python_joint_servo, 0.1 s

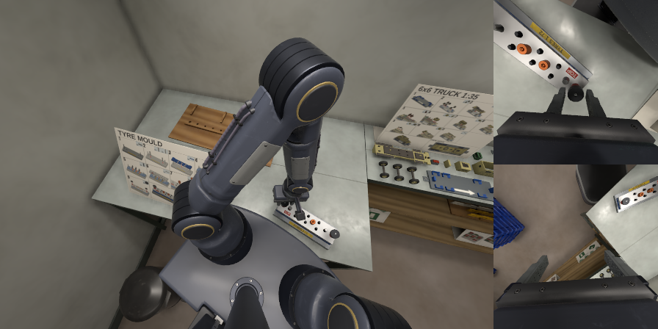R joints -16 -3 -39 97 -21 77 -4, 331 -431 1157, 1 0 -100, 29 96 0, 110. L joints -43 51 -14 128 -27 14 96, 291 41 866, 0 0 -100, -59 81 0, 39. Torso joints 582. Base. Head 35 61. Camera 25 35 1577, 39 27 -88, 57 -82 0
right.servo_j([-0.275, -0.052, -0.689, 1.693, -0.359, 1.348, -0.064])
right.gripper.move(0.110)
left.servo_j([-0.745, 0.895, -0.237, 2.242, -0.463, 0.241, 1.674])
left.gripper.move(0.039)
torso.move(0.582)
base.move(0.000, 0.000, 0.000)
head.move(0.603, 1.073)

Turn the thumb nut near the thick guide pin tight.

left.servo_j([-0.744, 0.896, -0.236, 2.240, -0.464, 0.241, 1.673])
left.gripper.move(0.000)
head.move(0.601, 1.071)
